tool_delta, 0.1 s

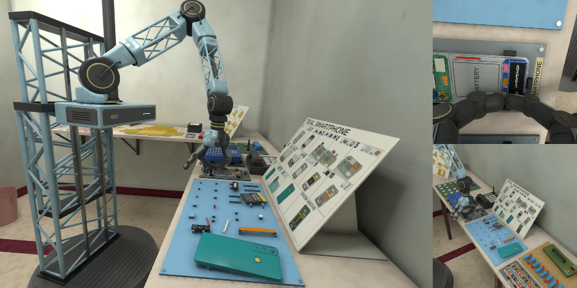R 5 303 836, -4 100 1, -100 -4 3, 0, tips 0 -13 158, 30 115 164, 0 9 160, -30 115 164. Camera 314, 1 22 97, 100 -6 0

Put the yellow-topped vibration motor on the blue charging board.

R500500500500500500501t500499500i500500500m500501500r500500500
